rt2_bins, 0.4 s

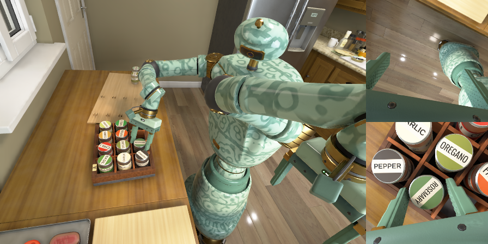R 521 -28 78, 29 23 -93, 63 -78 0, 58. L 348 452 338, 0 0 -100, 0 -100 0, 110. Base. Camera 651 509 649, -39 -68 -63, -91 40 13

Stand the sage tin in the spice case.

0 126 118 151 128 128 128 120 128 128 128 128 128 128 0 128 128 128
